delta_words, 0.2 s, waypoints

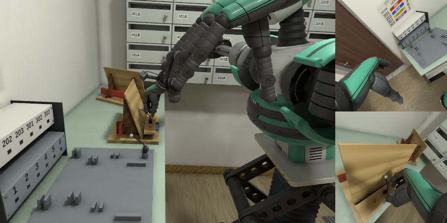R -56 325 928, -5 100 -2, -52 -1 86, 28, tips 15 26 124, 21 68 125, 4 69 126, -13 68 122, -27 70 109. L 71 68 286, 1 100 0, 100 -1 -1, 96, tips 15 12 123, 21 -106 124, 4 -106 125, -13 -107 122, -28 -104 102. Base. Camera 423, 2 32 95, 100 -5 0

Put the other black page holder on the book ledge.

R up 28 tipaway 0 close 1t500500500i500500500m500500500r500500500l500500500 L right 0 B500500500
